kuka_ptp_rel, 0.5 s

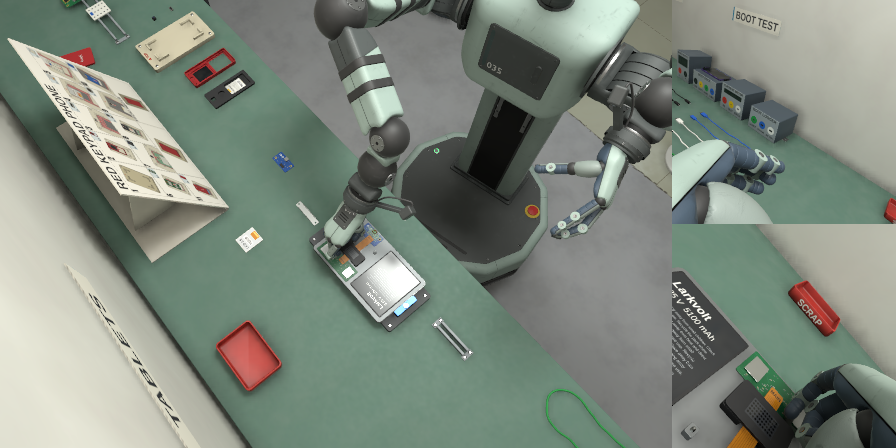R joints 116 13 58 95 59 14 2, 573 -68 864, 2 7 -100, 98 -18 0, 20, tips 13 17 90, 14 62 92, 5 36 62, -9 33 55. L joints 159 62 82 144 82 -1 66, 417 194 1158, 59 -64 -48, -69 -72 11, 81, tips 13 10 103, 18 -89 104, 3 -89 105, -11 -90 102. Torso joints 644. Base. Camera 884 181 1911, -30 -26 -92, -62 79 -2

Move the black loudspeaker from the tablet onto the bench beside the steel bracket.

R: PTP_REL {A1 -0.26, A2 -0.01, A3 -0.19, A4 0.00, A5 -0.23, A6 0.27, A7 0.01}
R: GRIP(13.6)
R: SET_thumb({thumb_x 1.0, thumb_y 4.1, thumb_z 0.0})
R: SET_index({index_x 0.7, index_y -4.5, index_z -0.1})
